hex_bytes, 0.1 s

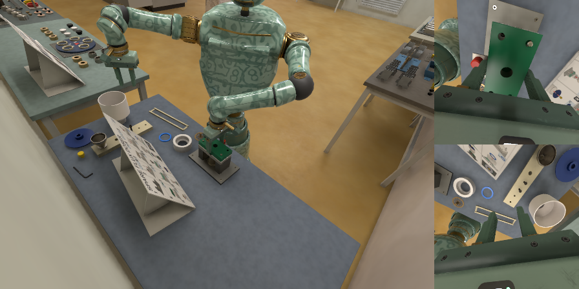R -326 465 757, 0 100 0, -100 0 -3, 38. L 40 669 625, 0 100 0, -70 0 -72, 69. Base. Camera 792, 5 73 69, 100 -7 0

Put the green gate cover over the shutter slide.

800800800800800800A747FB7FB80D800800800473800800800
